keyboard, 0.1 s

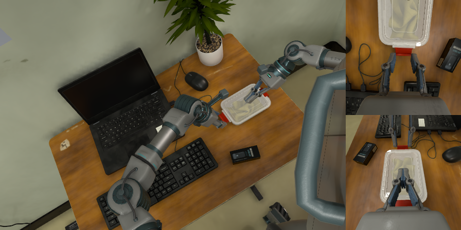R 55 1004 527, -74 55 -39, -48 -2 88, 0. L -58 1019 464, 35 92 19, 48 0 -88, 38. Camera 1072, -20 88 43, 98 22 0

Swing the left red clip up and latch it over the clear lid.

L> d3 r3 w2 k1 j3 x3
